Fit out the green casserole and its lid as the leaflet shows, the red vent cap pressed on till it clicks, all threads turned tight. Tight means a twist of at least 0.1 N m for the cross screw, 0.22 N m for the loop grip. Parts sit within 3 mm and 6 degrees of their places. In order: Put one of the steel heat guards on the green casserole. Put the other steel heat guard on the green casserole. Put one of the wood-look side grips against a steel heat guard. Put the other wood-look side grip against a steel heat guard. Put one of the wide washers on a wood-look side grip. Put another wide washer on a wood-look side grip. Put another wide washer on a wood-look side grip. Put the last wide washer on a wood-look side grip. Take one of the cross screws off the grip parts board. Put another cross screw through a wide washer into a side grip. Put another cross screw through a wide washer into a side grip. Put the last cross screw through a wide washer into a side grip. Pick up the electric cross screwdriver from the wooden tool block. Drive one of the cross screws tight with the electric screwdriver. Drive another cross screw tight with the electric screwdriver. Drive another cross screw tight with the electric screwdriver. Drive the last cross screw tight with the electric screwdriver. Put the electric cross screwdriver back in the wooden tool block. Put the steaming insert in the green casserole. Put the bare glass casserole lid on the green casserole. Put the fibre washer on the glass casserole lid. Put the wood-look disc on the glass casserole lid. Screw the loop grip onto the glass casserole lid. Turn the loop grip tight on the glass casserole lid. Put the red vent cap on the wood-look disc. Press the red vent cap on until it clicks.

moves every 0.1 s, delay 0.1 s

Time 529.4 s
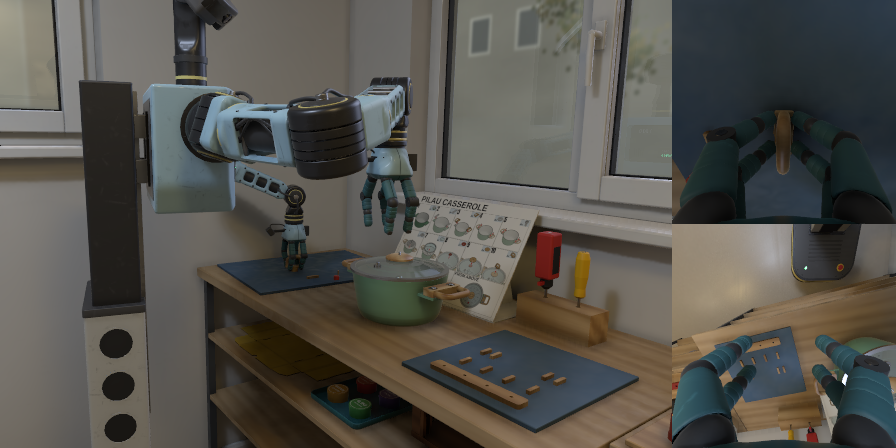C510 R523541492500600500464500593065t519459631i519540631m481540631r481460631e496503423 L469604674500600500460500592014t519515630i519485631m481485630r481515631e402518652

L499497500
hold
hold
hold
hold
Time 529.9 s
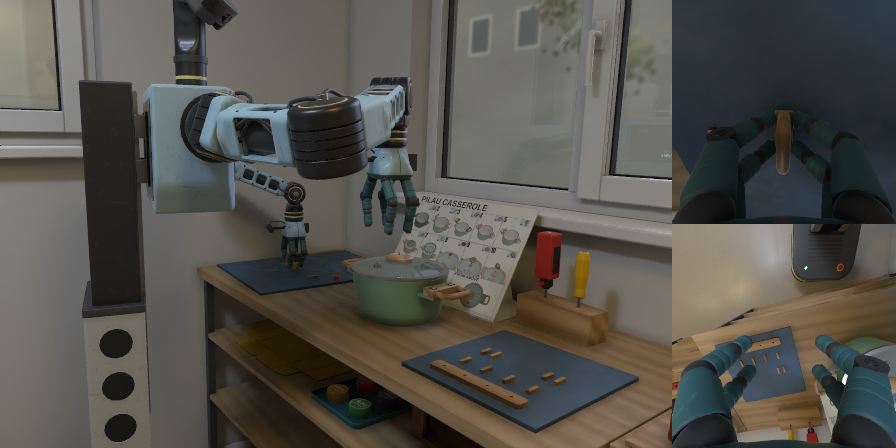C510 R523541492500600500464500593065t519459631i519540631m481540631r481460631e496503423 L469603674500600500460500592014t519515630i519485631m481485630r481515631e402517652

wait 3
L500492499
L503484496
L513476483500501500500
L526473468
L539471454500502500500
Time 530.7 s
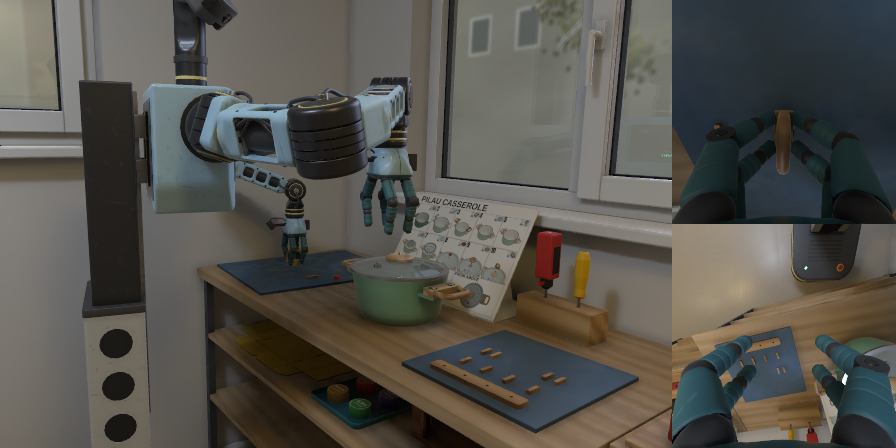C510 R523541492500600500464500593065t519459631i519540631m481540631r481460631e496503423 L471598672500600500460500592014t519515630i519485631m481485630r481515631e402516653

L547471444500502500500
L550470440500503500500e535514498
L551469438e542517495
L552469438500503500500t500481491i500532481e548516492
